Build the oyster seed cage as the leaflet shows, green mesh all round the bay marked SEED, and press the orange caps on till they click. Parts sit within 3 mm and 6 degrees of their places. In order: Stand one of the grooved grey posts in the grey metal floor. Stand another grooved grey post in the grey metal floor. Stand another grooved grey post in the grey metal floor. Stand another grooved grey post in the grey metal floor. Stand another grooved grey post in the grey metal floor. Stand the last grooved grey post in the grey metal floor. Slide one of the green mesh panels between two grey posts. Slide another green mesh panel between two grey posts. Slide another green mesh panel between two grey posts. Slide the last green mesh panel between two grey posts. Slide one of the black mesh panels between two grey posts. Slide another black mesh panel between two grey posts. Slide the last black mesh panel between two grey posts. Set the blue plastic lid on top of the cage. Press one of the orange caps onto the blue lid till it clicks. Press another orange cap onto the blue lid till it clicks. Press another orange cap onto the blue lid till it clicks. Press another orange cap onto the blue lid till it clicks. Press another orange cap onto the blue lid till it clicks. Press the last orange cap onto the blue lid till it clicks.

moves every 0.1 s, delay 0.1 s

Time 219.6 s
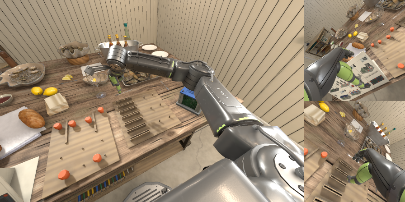C545 R453588366501600500449501586059t515510624i523585625m506584625r490540566l479539560e541552339 L374553264500600500542500409096t515512623i521394624m504394625r487393622l472396602e379548180

R454505489501503501500t500510499i500494500m500494499r500500499l500500499
R460513490501503501500t499496500i500499500m500500501r500500502l500500501e458500486
R468521492500503500500t499500500i500499500m500499500
R477527495t500496501i500499500m500500501
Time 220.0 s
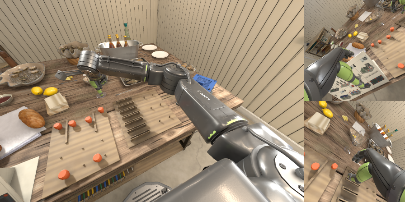C545 R433591362501600499453501588044t515519624i523579625m506578625r490540565l479539559e520551333 L374553264500600500542500409096t515512623i521394624m504394625r487393622l472396602e379548180

R485531496501501501500
R493531498t500499500i500499500
R498529499
R500524499
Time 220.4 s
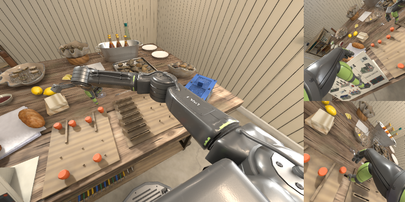C545 R425606360501600500455501589047t515516625i523578625m506578626r490540566l478539559e512559329 L374553264500600500542500409096t515512623i521394624m504394625r487393622l472396602e379548181

R501517499
hold
R502501500
hold
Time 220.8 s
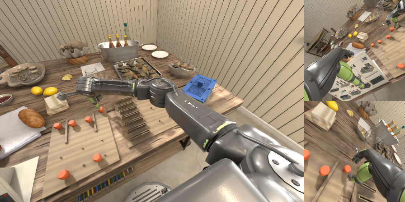C545 R425612360501600500455500589047t515516624i523578625m506578626r490540566l478539559e512562328 L374553264500600500542500409096t515512623i521394624m504394625r487393622l472396602e379548181

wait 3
R502498499
R503498499
hold
hold
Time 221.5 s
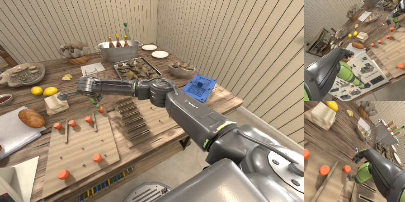C545 R425612360501600500455500589047t515516624i523578625m506578626r490540566l478539559e513562329 L374553264500600500542500409096t515512623i521394624m504394625r487393622l472396602e379548181

hold
R500506500
R499513501
R499520501
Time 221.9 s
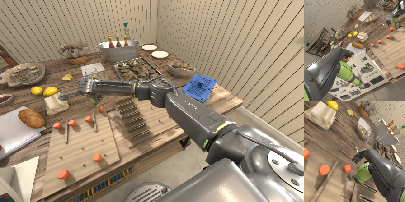C545 R425614360501600500455500589047t515516624i523578625m506578626r490540566l478539559e512563329 L374553264500600500542500409096t515512623i521394624m504394625r487393622l472396602e379548181

R499523501t500505500i500495500m500494500
R500521500e496509495
R501515499i500495500m500494500e497504497
R501508499t500504500i500495500m500494500
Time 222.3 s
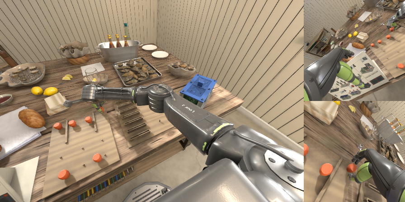C545 R424624361501600500455500589039t515519624i523574625m506573626r490540566l478539559e511568327 L374553264500600500542500409096t515512623i521394624m504394625r487393622l472396602e379548180

Rt500504500i500495500m500494500
Ri500495500m500494500
Rt500504500i500495500m500494500
Rt500504500i500495500m500494500
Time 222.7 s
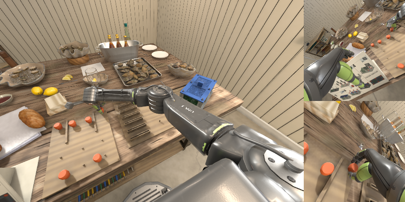C545 R424626360501600500455500589029t515523624i523568625m506567626r490540566l478539559e511568326 L374553264500600500542500409096t515512623i521394624m504394625r487393622l472396602e379548180

Rt500499500i500495500m500499499
Ri500494500
Rt500509498i500497499m500495498
R501497500t502523494i499493497m500489496r500500498l500500498
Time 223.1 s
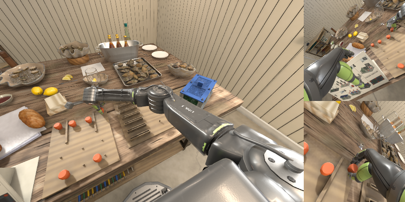C545 R424626360501600500455500589028t515521625i524563626m506565625r490540566l478539559e511568326 L374553264500600500542500409096t515512623i521394624m504394625r487393622l472396602e379548180

R501490500t502525493i499493497m500489496r500500497l501500497
R501480499t502524493i498491497m500488495
R502470499t502525493i498489497m499487495r500500497l501501497
R502462499t502525492m499486494r500500497
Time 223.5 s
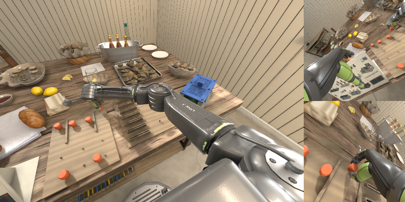C545 R424620360501600500455500589024t515525624i524564625m506564625r490540563l479539557e511566327 L374553264500600500542500409096t515512623i521394624m504394625r487393622l472396602e379548180

R501453500t502526492i498489496l500500498
R501449500i498488496r500500497l500500498
R504450500t502527491m500485494l500500498e499471503
R508456502500501500500t502528491r500501497l500501498
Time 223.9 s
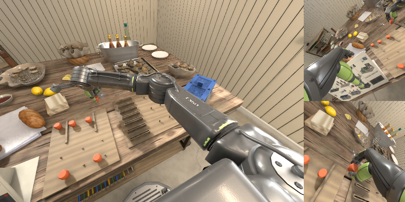C545 R424600361500600500455500589024t515525624i523564625m505564625r490540560l479540554e512557329 L374553264500600500542500409096t515512623i521394624m504394625r487393622l472396602e379548180

R519469507500503500500i499487496l500501498
R530481511499504500500t502529490m500485493
R541492516499505500500t503531489i498486495m500484493r499501499l500501499
R547497519500506500500m500483492l500501499
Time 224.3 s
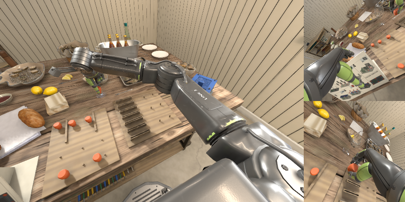C545 R434587365501600500459500591024t515525624i524563625m506564625r490541557l478541552e518549332 L374552264500600500542500409096t515512623i521394624m504394625r487393622l472396602e379548181

R551499520500507500500t503532488m499483492e541501514
R551499519500507500500t503533488r500501499e541499510
R551499519500507500500i498485495m498482492
R550500520500507500500r500501499
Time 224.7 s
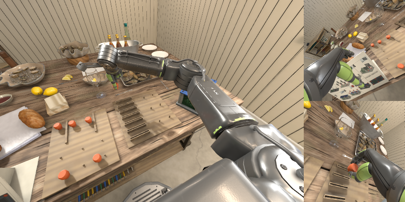C545 R455588373500600500469500595023t516525624i524564625m506564625r490542557l478542551e536550338 L374553264500600500542500409096t515512623i521394624m504394625r487393622l472396602e379548180

R550498520500507500500
R551498520500507499500
R551499520500507499500e538499498
R551499519500507500500e538499496
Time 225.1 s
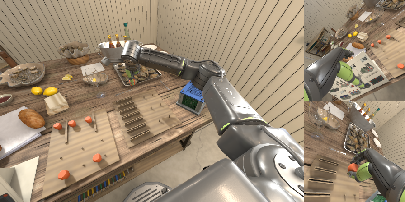C545 R477588382501600500479500598023t516525624i524563625m505563625r490542556l478542551e553552339 L374553264500600500542500409096t515512623i521394624m504394625r487393622l472396602e379548180

R551498519500507500500e535498495
R550499520500507500500
R550498520500507500500
R551499520500507500500
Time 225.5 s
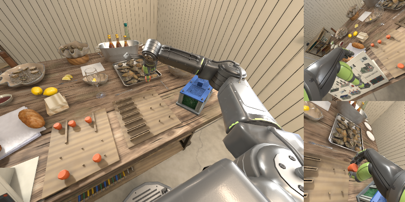C545 R499587391501600500490500599023t516525624i524563625m505563625r490542556l478542551e569551337 L374553264500600500542500409096t515512623i521394624m504394625r487393622l472396602e379548180

R551499520501507500500
R551499519501507500500
R550499519500507500500e525497489
R550499519500507500500
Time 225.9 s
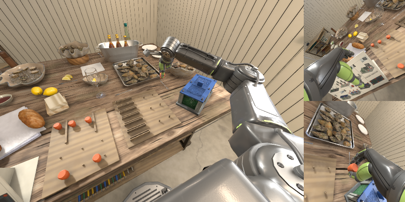C545 R521587400501600501500499600023t516525624i524563625m505563625r490542556l478542551e581553333 L374553264500600500542500409096t515512623i521394624m504394625r487393622l472396602e379548180

R551498520500507499500
R551499520500507499500
R550499519501507500500
R550499518501507500500
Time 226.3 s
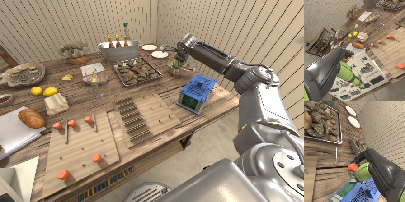C545 R543587409501600501511499599023t516525624i524563625m505563625r490542556l478542551e589552329 L374553264500600500542500409096t515512623i521394624m504394625r487393622l472396602e379548180

R550498519501506500500
R550498519500506500500e506495497
R548499519500507500500
R547499518501507500500
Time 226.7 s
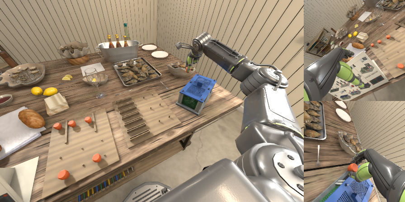C545 R565587418501600501521499598023t516525624i524563625m505563625r490542556l478542551e593551327 L374553264500600500542500409096t515512623i521394624m504394625r487393622l472396602e379548180

R543502516501506499500
R538503514501505499500
R528506511501504500500
R518508507500503500500
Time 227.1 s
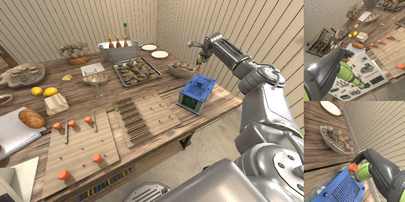C545 R583589425501600502529498596023t516525624i524563625m505563625r490542556l478542551e592551327 L374553264500600500542500409096t515512623i521394624m504394625r487393622l472396602e379548180

R509505503
hold
hold
Rt502533487m501482491r500501500
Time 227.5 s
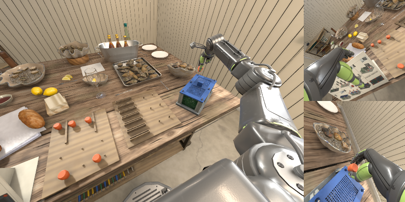C545 R586591427501600501531498595023t516525624i524563625m505563625r490542556l478542551e590552328 L374553264500600500542500409096t515512623i521394624m504394625r487393622l472396602e379548180

hold
R500499499
R499499499
hold
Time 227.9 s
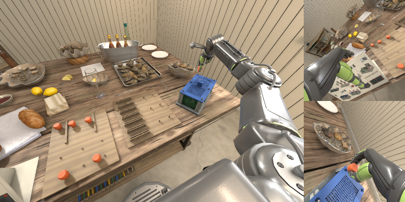C545 R586591427501600501531498595023t515525624i525563625m508564625r490543556l478542551e590552328 L374553264500600500542500409096t515512623i521394624m504394625r487393622l472396602e379548180

R499499499
hold
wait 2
R499503499500500499500
R498508500500500497500
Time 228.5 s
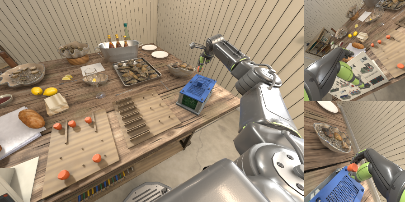C545 R586591427501600501531498595023t515525624i525563625m508564625r490543556l478542551e590552328 L374553264500600500542500409096t515512623i521394624m504394625r487393622l472396602e379548180

R498510500499500496500
R499510500499500496500t504534487
R500510500
R500509500
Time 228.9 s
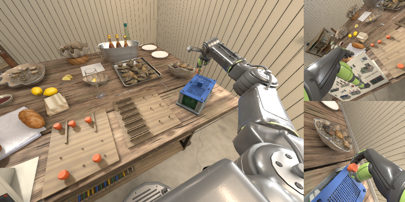C545 R585595427507600500531498595023t515525624i525563625m508564625r490543556l478542551e589553329 L374553264500600500542500409096t515512623i521394624m504394625r487393622l472396602e379548180

R500505499
hold
hold
R501501499
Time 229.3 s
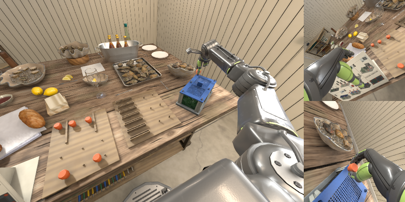C545 R585597428507600501531497595023t516525624i525563625m508563625r490543556l478542551e589554330 L374553264500600500542500409096t515512623i521394624m504394625r487393622l472396602e379548180

R501496499
R501492500
R500488500
hold
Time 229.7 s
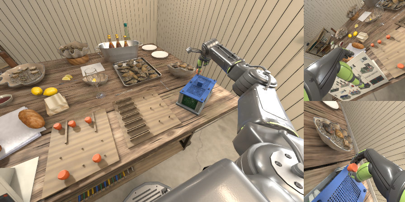C545 R585596427507600500531498595023t516525624i525563625m508563625r490543556l478542551e589553329 L374553264500600500542500409096t515512623i521394624m504394625r487393622l472396602e379548180

R500496498
hold
hold
R501503499500500501500
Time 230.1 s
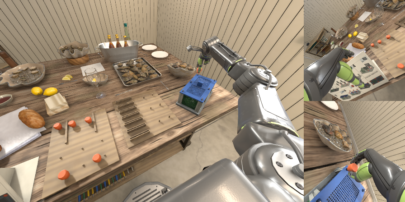C545 R585594427507600500531498595023t516525624i525563625m508563625r490543556l478542551e589553329 L374553264500600500542500409096t515512623i521394624m504394625r487393622l472396602e379548180

R501508499499500502500
R501510499
R500509499
R500506499
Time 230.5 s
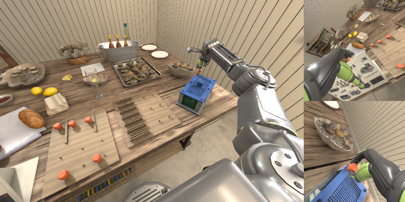C545 R585597427505600499531499595023t516525624i525563625m508563625r490543556l478542551e589554329 L374553264500600500542500409096t515512623i521394624m504394625r487393622l472396602e379548180

hold
hold
R501501500
R501496500
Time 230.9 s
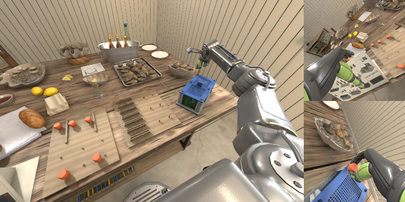C545 R585597427505600500531498595023t516525624i525563625m508563625r490543556l478542551e589554330 L374553264500600500542500409096t515512623i521394624m504394625r487393622l472396602e379548180

R501492500
R500489499
R500491498
hold
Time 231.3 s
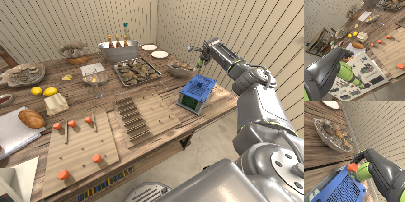C545 R585594427505600499531499595023t516525624i525563625m508563625r490543556l478542551e588553329 L374553264500600500542500409096t515512623i521394624m504394625r487393622l472396602e379548180

Rt504534487
hold
R500500500
R500504500
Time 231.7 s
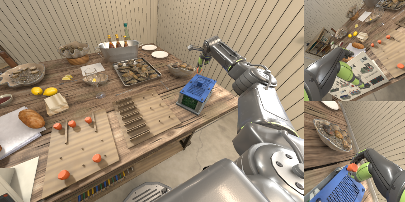C545 R585594427505600499531499595023t517525624i525563625m508563625r490543556l478542551e588553329 L374553264500600500542500409096t515512623i521394624m504394625r487393622l472396602e379548180

R500508500
R500510499e501502500
R500509499e502499499
R501506499e501500499
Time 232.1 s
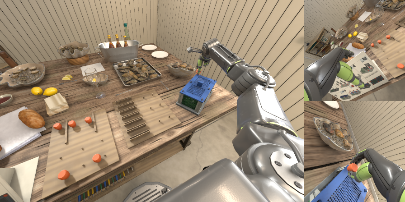C545 R585597427505600499531499595023t517525624i525563625m508563625r490543556l478542551e588554329 L374553264500600500542500409096t515512623i521394624m504394625r487393622l472396602e379548180

hold
hold
hold
R501501499
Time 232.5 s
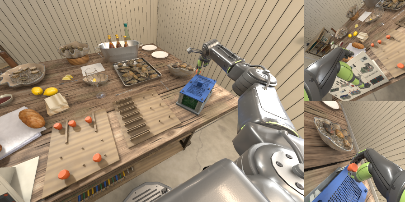C545 R585597428505600500531498595023t517525624i525563625m508563624r490543556l478542551e589553330 L374553264500600500542500409096t515512623i521394624m504394625r487393622l472396602e379548181

R501497499
R501492500
R501489500
R500491499
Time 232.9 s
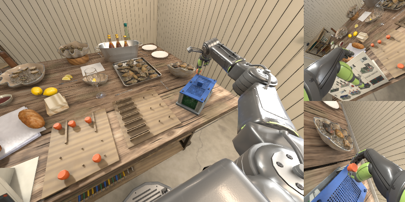C545 R585596427505600499531499595023t518525624i525563625m508563625r490543556l478542551e588553329 L374553264500600500542500409096t515512623i521394624m504394625r487393622l472396602e379548180

hold
hold
R500499499
R500500499
R500503499500500501500
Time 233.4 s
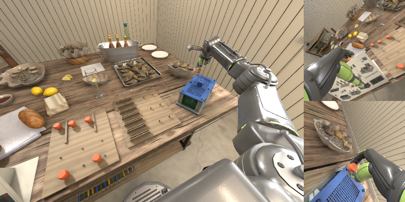C545 R585594427505600499531499595023t518525624i525563625m508563625r490543556l478542551e588552329 L374553264500600500542500409096t515512623i521394624m504394625r487393622l472396602e379548180

R501507499500500502500
R501509499
R501509499
R500506499
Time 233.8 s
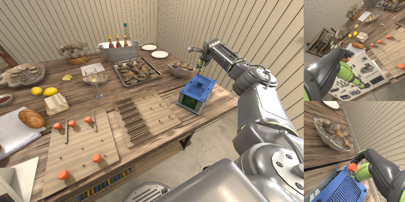C545 R585597427504600499531500595023t517525624i525563625m508563625r490543556l478542551e589553329 L374553264500600500542500409096t515512623i521394624m504394625r487393622l472396602e379548180

hold
hold
R501501499
R501497499
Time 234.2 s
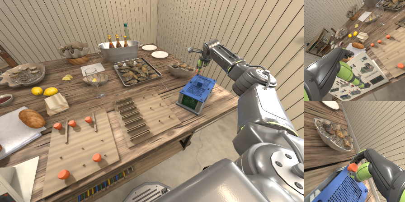C545 R585597428503600500531499595023t517525624i525563625m508563624r490543556l478542551e589554330 L374553264500600500542500409096t515512623i521394624m504394625r487393622l472396602e379548181

R500492499
R500489499
R500491499
hold
